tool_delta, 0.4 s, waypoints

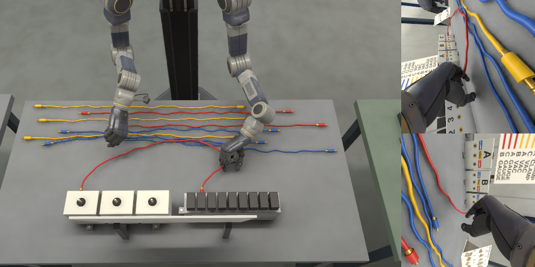R -337 1127 574, -67 68 -30, 38 -4 -92, 7, tips 15 31 125, 15 62 125, 6 44 74, -10 40 66, -22 39 60. L 119 1185 492, 3 68 -73, 100 4 8, 20, tips 15 -24 124, 15 -73 126, 6 -44 74, -10 -40 66, -21 -39 59. Base. Camera 1202, 0 88 47, 100 0 0

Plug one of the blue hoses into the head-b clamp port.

R529481494524499522500t500500500i500501500m499500500r500500500l501500500 L501501499500500500497t500500500i500505499m500500500r500500500l500500499 B500500500
